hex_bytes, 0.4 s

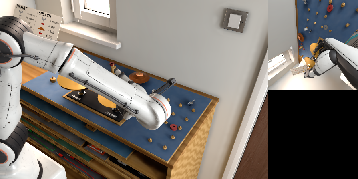R -32 547 814, -56 -13 82, 25 92 31, 72, tips 21 1 179, 21 127 178, 9 62 105, -14 57 94, -30 55 85. Base. Camera 752, 1 58 82, 100 -2 0

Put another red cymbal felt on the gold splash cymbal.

9B997AAF46983105689B48038988037FF744772800800800800800800800800800800800800
